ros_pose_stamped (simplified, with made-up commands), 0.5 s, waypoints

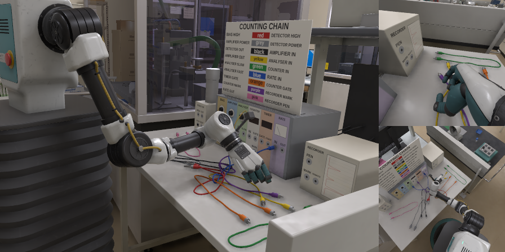R 448 -499 836, 47 -24 -85, -45 -90 0, 16, tips 17 25 106, 17 69 108, 6 43 74, -10 40 66, -21 39 59. Base. Camera -395 -961 1266, 70 66 -27, 69 -72 3
pose: {position: {x: 0.4484, y: -0.4994, z: 0.8363}, orientation: {x: 0.936, y: -0.220, z: 0.268, w: 0.064}}
gripper: {position: 0.0160}
thumb: {thumb_x: 0.0171, thumb_y: 0.0250, thumb_z: 0.1064}
index: {index_x: 0.0175, index_y: 0.0690, index_z: 0.1080}
middle: {middle_x: 0.0061, middle_y: 0.0431, middle_z: 0.0738}
ring: {ring_x: -0.0099, ring_y: 0.0402, ring_z: 0.0657}
little: {little_x: -0.0215, little_y: 0.0387, little_z: 0.0595}
base: {forward: 0.0000, left: 0.0000, turn_left: 0.000}

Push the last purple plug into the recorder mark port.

pose: {position: {x: 0.4401, y: -0.5323, z: 0.8287}, orientation: {x: 0.875, y: -0.398, z: 0.250, w: 0.114}}
gripper: {position: 0.0166}
thumb: {thumb_x: 0.0172, thumb_y: 0.0247, thumb_z: 0.1067}
index: {index_x: 0.0170, index_y: 0.0687, index_z: 0.1077}
middle: {middle_x: 0.0058, middle_y: 0.0438, middle_z: 0.0733}
ring: {ring_x: -0.0100, ring_y: 0.0408, ring_z: 0.0649}
little: {little_x: -0.0214, little_y: 0.0394, little_z: 0.0588}
base: {forward: -0.0001, left: 0.0002, turn_left: 0.000}
